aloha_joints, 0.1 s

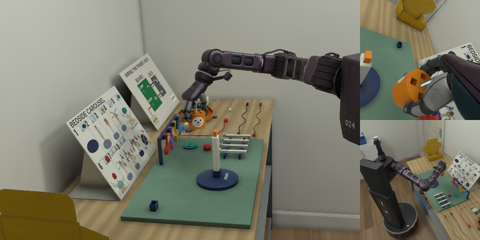R joints 113 111 -100 104 96 -67 -20, 335 -494 218, 1 -1 -100, 98 19 1, 51, tips 12 7 105, 20 71 105, 5 70 105, -8 35 47, -18 35 43. Torso joints 628. Base. Camera 1028 799 730, -41 -85 -34, -88 46 -7
[1.978, 1.946, -1.751, 1.816, 1.674, -1.178, -0.343, 0.63, 0.012, 0.007, 0.105, 0.020, 0.071, 0.105, 0.005, 0.070, 0.105, -0.008, 0.035, 0.047, -0.018, 0.035, 0.043, 0.628, 0.000, 0.000, 0.000]

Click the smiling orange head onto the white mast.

[1.849, 1.896, -1.604, 1.734, 1.936, -1.318, -0.713, 0.45, 0.013, 0.025, 0.103, 0.019, 0.061, 0.104, 0.005, 0.061, 0.104, -0.008, 0.035, 0.047, -0.018, 0.036, 0.042, 0.628, 0.000, 0.000, 0.000]
